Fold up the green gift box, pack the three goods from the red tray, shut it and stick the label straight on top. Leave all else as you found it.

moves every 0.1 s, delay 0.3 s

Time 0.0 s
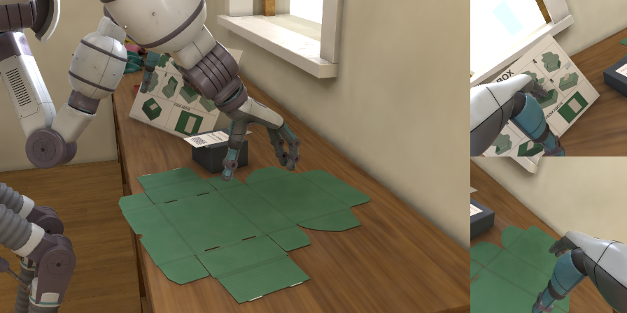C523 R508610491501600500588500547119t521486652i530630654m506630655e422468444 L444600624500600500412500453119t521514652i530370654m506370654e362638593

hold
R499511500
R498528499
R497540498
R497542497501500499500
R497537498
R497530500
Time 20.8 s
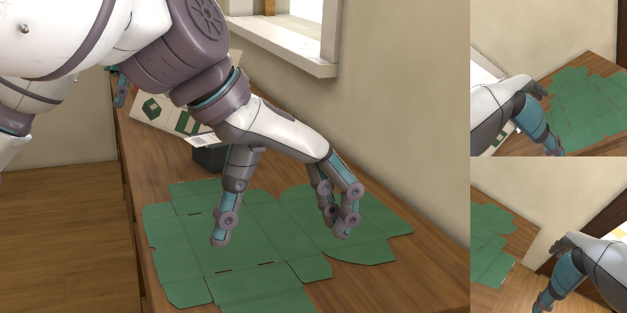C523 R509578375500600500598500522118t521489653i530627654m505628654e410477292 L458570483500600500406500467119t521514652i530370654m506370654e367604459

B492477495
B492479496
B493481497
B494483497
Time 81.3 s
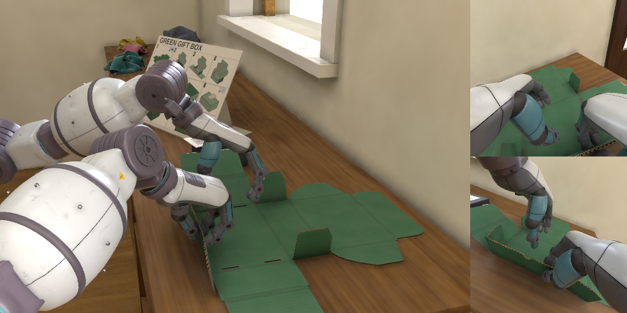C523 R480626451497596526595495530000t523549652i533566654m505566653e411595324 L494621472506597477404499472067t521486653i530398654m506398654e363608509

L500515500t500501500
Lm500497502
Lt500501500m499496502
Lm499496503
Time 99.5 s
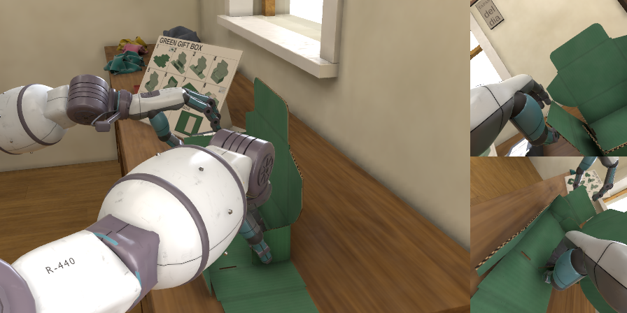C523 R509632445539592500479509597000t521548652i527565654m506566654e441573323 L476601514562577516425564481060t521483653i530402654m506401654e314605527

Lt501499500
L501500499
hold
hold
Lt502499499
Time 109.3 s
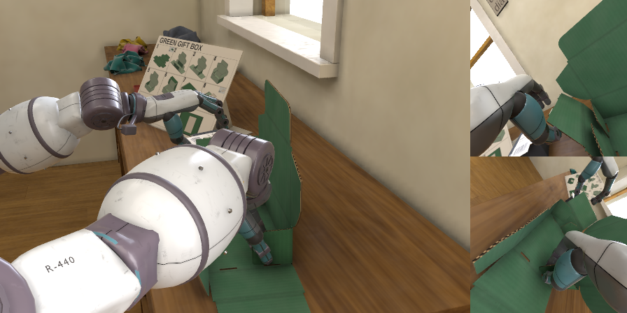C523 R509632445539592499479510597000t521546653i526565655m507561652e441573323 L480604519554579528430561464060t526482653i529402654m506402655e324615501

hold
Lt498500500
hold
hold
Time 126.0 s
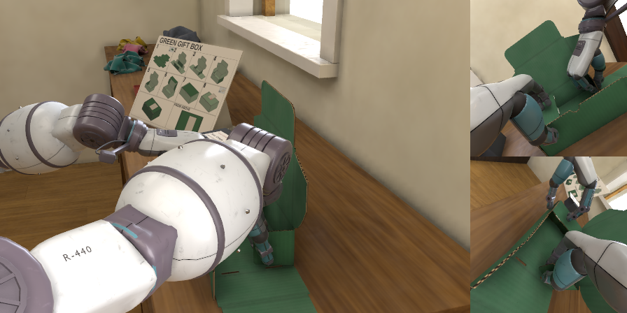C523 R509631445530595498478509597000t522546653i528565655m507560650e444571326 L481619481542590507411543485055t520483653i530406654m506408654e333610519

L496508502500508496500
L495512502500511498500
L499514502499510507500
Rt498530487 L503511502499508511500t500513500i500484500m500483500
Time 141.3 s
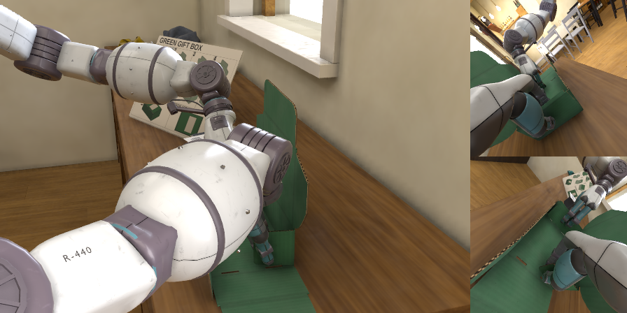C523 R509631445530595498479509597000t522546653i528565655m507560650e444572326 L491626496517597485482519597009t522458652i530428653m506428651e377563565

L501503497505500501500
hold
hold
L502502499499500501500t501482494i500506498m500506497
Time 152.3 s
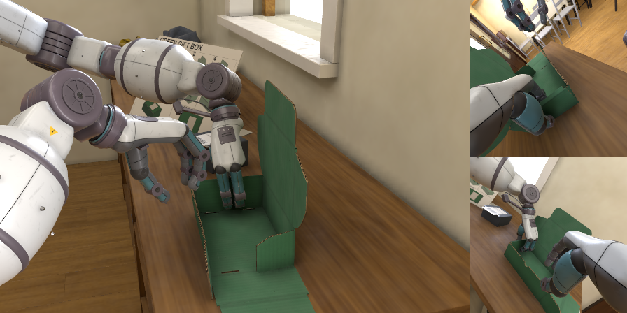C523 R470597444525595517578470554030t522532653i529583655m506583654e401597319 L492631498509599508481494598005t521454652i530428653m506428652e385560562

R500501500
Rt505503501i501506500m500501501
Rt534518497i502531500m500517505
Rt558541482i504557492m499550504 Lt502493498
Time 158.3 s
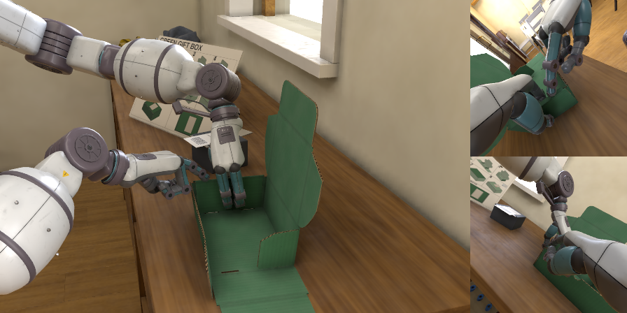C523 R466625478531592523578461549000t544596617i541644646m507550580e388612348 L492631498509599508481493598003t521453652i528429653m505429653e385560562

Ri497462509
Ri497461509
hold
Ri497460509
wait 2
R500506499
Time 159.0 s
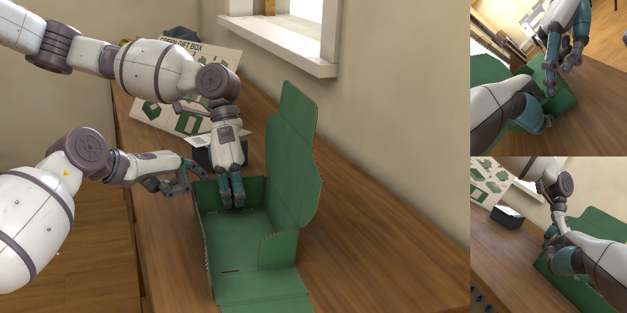C523 R466625478532592523578461549000t544596617i541642647m507550580e388612348 L492631498509599508481494598003t521452652i528429653m506428653e385560562

R499494498492500507500
R493489495i497465506
R485492489i497469504e505497497
R476499482i499491500e494497485
R471509477i500501500e483497477
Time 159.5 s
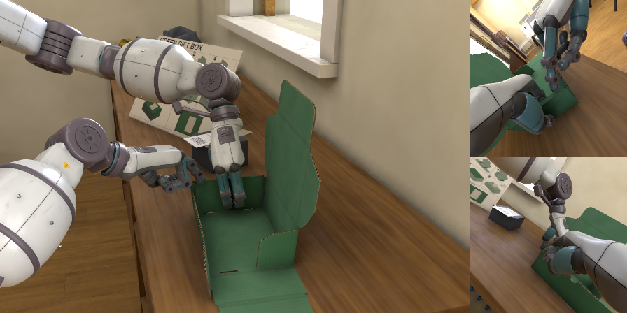C523 R466621478530593521579464549000t544596617i540624653m507550580e389613350 L492631498509599508481494598003t521452652i529429653m506428653e385560563

R480520482i501517498e482498479
R493526491t500501499i502523496e489498487
R504521498i502520495
R511510501i501512496
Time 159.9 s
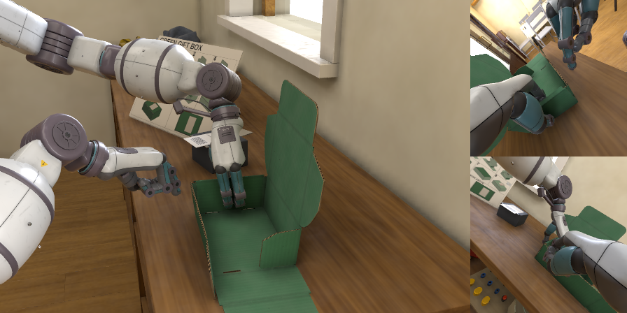C523 R456622470527595517580468551000t544595618i538611655m507550580e385612344 L492631498509599508481494598003t522453652i529429653m506429653e385560563

R512502502i500506498
R510502502
R508501501
R507501501i500503499
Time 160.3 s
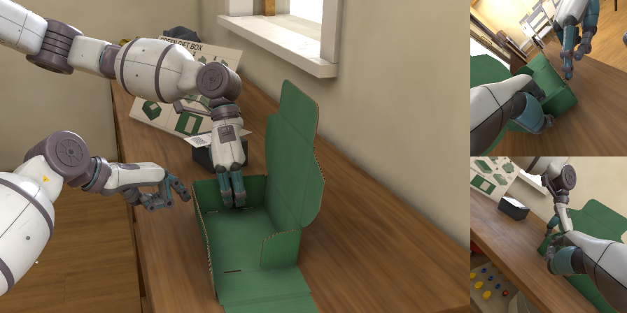C523 R458628470526595516580469551000t544596617i540633651m507550580e384611341 L492631498509599508481494598003t522452652i529429653m506429653e385559563

hold
R500501499i500505498
R492497495
R486490491i500506498
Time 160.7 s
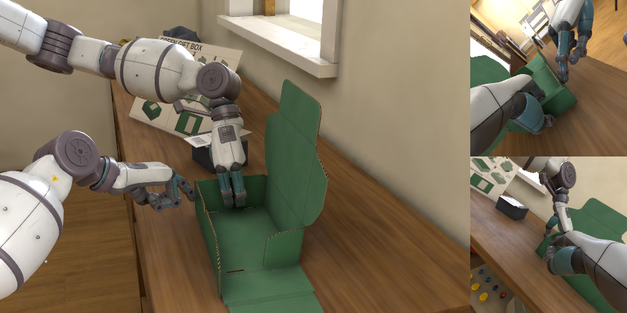C523 R461628470526595517580469551000t544596617i540633651m507550580e386611342 L493631498510599508481494598003t521453652i528429653m506429653e385559562

R492477486i500502499e502496489
R506469481i500499500e514492486
R521477474i500498501e520488480
R531491469e520485473 Lt503475489i501516494
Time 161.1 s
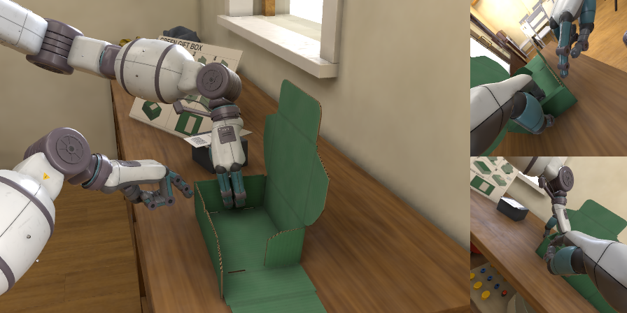C523 R458627468526595517580469551000t544596617i540638649m507550580e384611340 L492631498509599508481494598003t522453652i528429653m506429653e385560562

R536499466e519483469
R537499465i500499500e517481469
R536499465e516480469
R536499466e516479470
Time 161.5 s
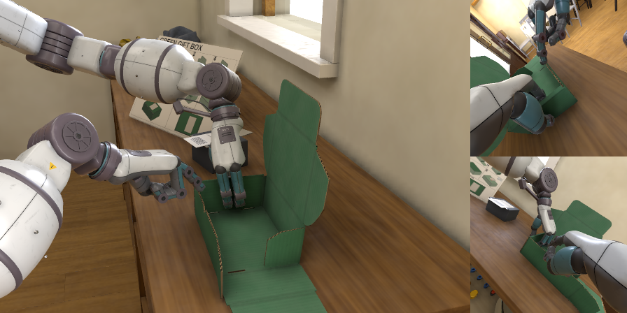C523 R465617458526595516580469551000t544596617i540637650m507550580e391606331 L492631498509599508481494598003t522453652i529429654m506429653e385560562

R536500466e515478471
R536500466e514477473
R536499466e513477474
R535501468e511478477
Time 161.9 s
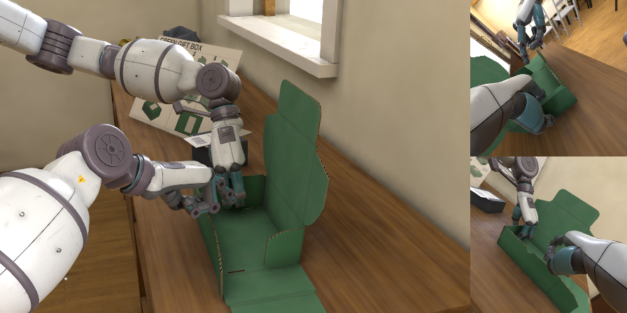C523 R483617442526595516580470551000t544596617i540636650m507550580e398598318 L492631498509599508481494598003t522453652i530428654m506429653e385560563

R526508477e506486486
R516514488e501496495
R507517496e497502500
R502513499e496503502
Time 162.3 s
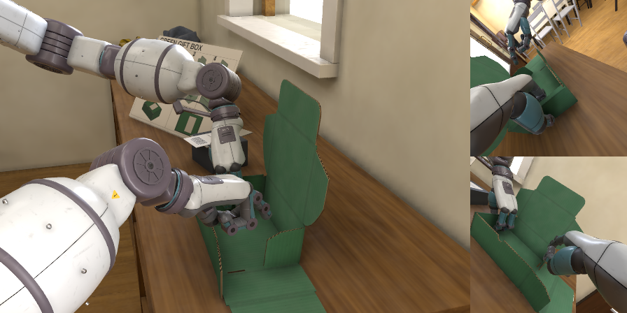C523 R498617428526595516580469551000t544596617i540636650m507550580e404588307 L492631498509599508481494598003t522453652i530429654m506429653e385560562

R499511500e496504502
R499512500e496504502
R500511500e496503502
R501512500e498502503
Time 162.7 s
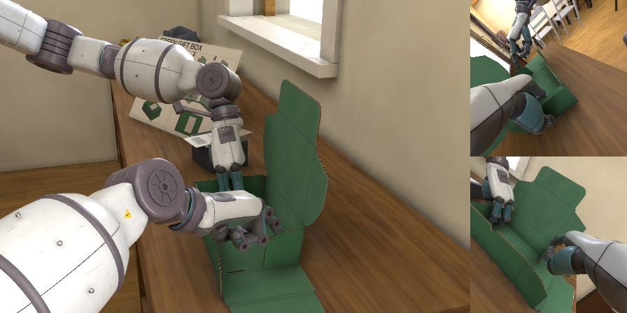C523 R501623426526595516580469551000t544596617i540636650m507550580e404587306 L492631498509599508481494598003t522453652i530429654m506429653e385559562

R501511500i499496502e500502502
hold
hold
R502507499i498492503
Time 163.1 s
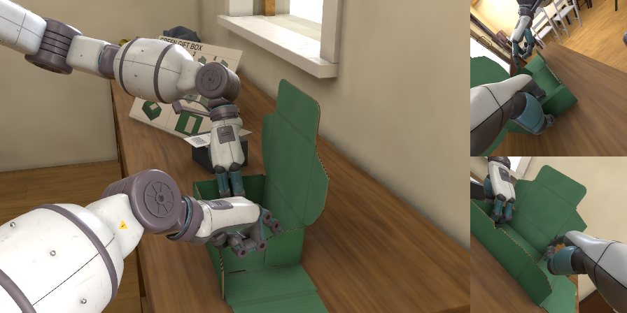C523 R500625426528594518579467551000t544596617i541641647m507550580e402588306 L492631498509599508481494598003t522453652i530428654m506429653e385559562

Ri498491504
Ri498490504
Ri498489504
R504500498497498503500i498488504
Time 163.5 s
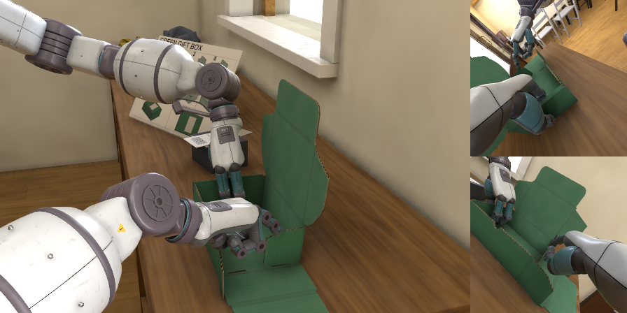C523 R500625426528594519579466551000t544596617i541642647m507550580e401589306 L492631498509599508481494598003t522453652i530428654m506429653e385560562

R507491497497494503500i498488504
R509488498497495503500
R509489501i499494502
R509494503i500504499
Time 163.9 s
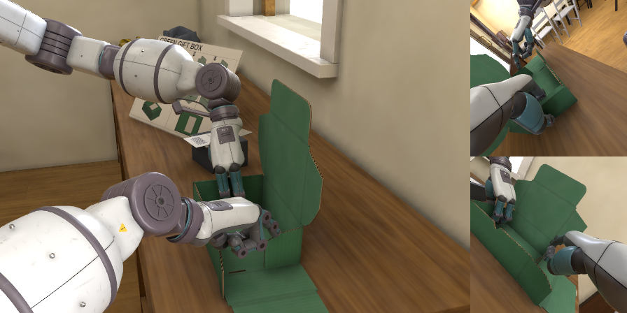C523 R501624426528594519578466553000t544596617i540635650m507550580e402588305 L492631498509599508481494598003t522453652i530428654m506429653e385560562

R510499503i501508498
R508505503
R503510501
R499512500
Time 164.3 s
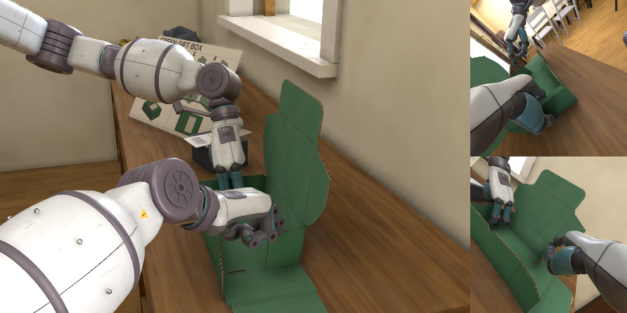C523 R505621426525595518577469556000t544596617i539630651m507550580e408583304 L492631498509599508481494598003t522453652i530428654m506429653e385560563

R497512499
R496514499
R496515499
R496515498498500502500
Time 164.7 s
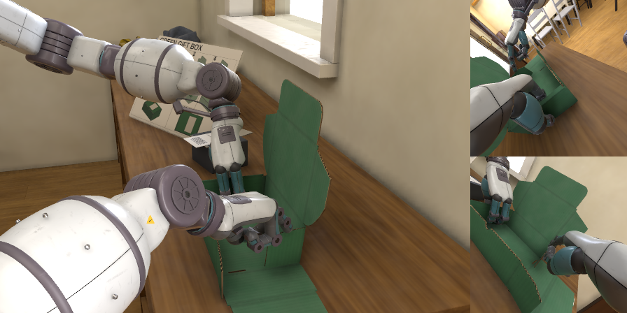C523 R506623427526595519576468556000t544596617i540639649m507550580e409584306 L492631498509599508481494598003t522453652i530429654m506429653e385559562

R495514498i500492503
R497512498i499491504
Ri499490504
Ri498489505
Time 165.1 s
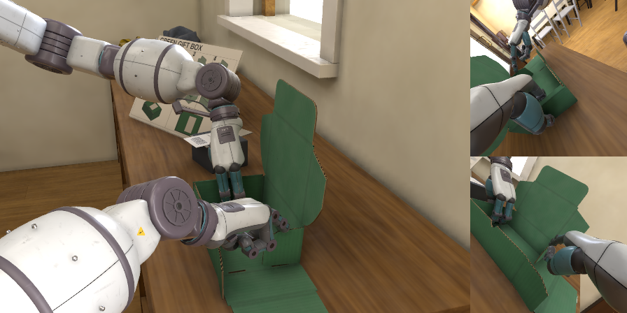C523 R504625427527594521576466556000t544596617i541645646m507550580e406586305 L492631498509599508481494598003t522453652i530428654m506429653e385560562

Ri498487505 Lt501475490i499517493
Ri497486506
Ri497485506
Ri497485506
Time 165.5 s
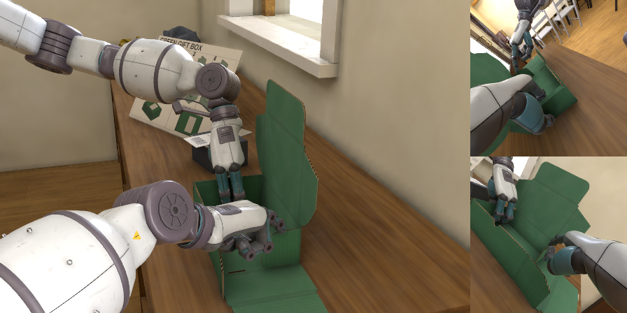C523 R503626427527594521575465556000t544596617i542645645m507550580e404586305 L492631498509599508481494598003t522453652i530428654m506429653e385560562

Ri497484506
Ri497483506
Ri497482506
Ri498482506
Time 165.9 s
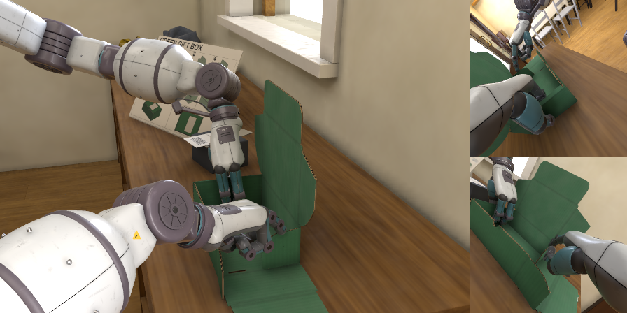C523 R503626427528594522575465556000t544596617i541642647m507550580e404586305 L492631498509599508481494598003t522453652i530429654m506429653e385560562

Ri498482506
Ri498482507
R500505499i498481507
R500495499i498480507
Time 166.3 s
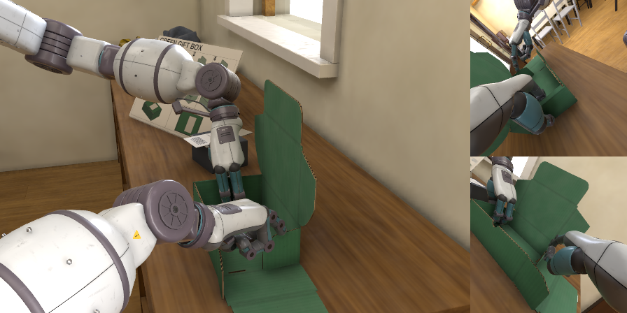C523 R503626427528594522575465556000t544596617i540640647m507550580e404586305 L492631498509599508481494598003t522453652i530429654m506429653e385560562

R495485505i499480506
R486477514
R478478525i500494501e508506513
R473487533i501512497
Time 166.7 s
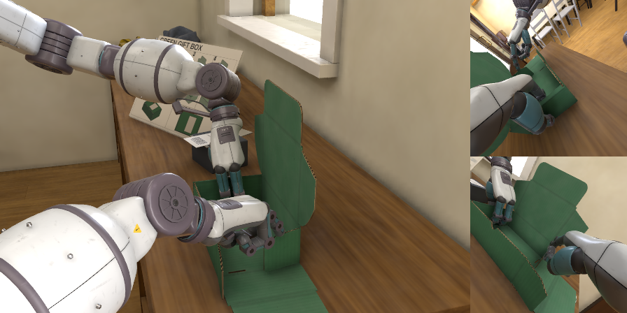C523 R503623426527594520576466556000t544596617i539630652m507550580e405586305 L492631498509599508481494598003t522453652i530429654m506429652e385560562

R470497537i502516495
R470499538i501512496
R470500538i501506498
R469500538
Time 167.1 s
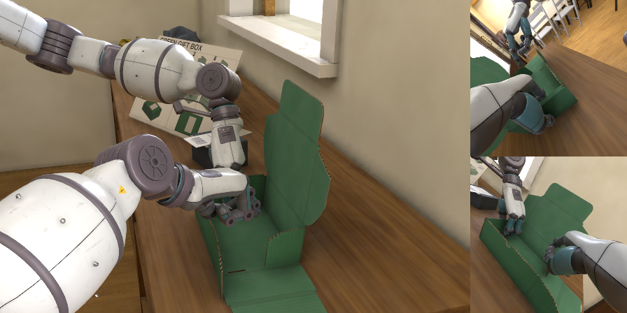C523 R493616438525595518577469556000t544596617i539627653m507550580e407589310 L492631498509599508481494598003t522453652i530429654m506430652e385560563

R469500538e492520533
R469500538e492518533
R471501537
R474503536
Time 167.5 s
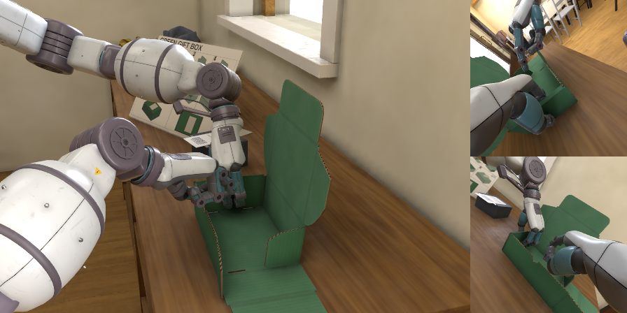C523 R482616452525595518577469556000t544596617i540636650m507550580e403599324 L492631498509599508481494598003t522453652i530429654m506430652e385560563

R481506533
R490510530
R496512522
R500513511
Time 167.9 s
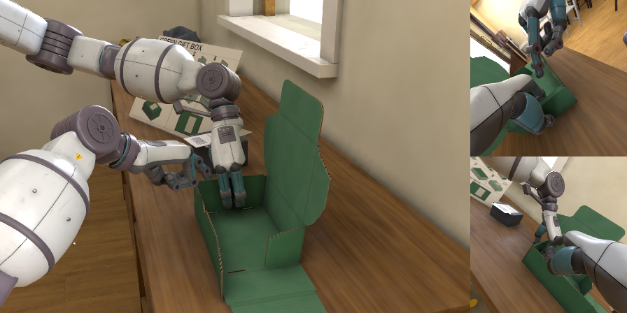C523 R470616468525595518577469556000t544596617i540636650m507550580e399606338 L492631498509599508481494598003t522453652i530429654m506430652e385559562

R500513502
R500512499e499500495
R500514499
R500515500
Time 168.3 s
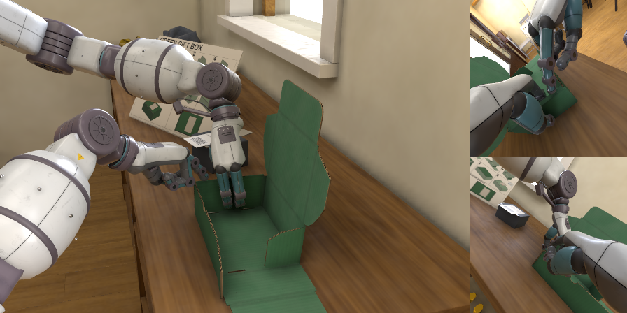C523 R468621477525595518577469556000t544596617i540637650m507550580e397610348 L492631498509599508481494598003t522453652i530429654m506430652e385559562

R501516500i499495502
R502517500i499493503
R502516500i499492503
hold
